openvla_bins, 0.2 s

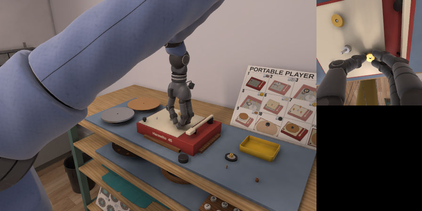R 84 67 916, 2 92 38, 59 30 -75, 13, tips 0 -19 176, 15 17 177, -15 17 177. Base. Camera 506, -3 -92 -39

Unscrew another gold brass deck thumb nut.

128 128 127 126 59 97 0 128 128 128 128 128 128 128 128 128 128 128 128
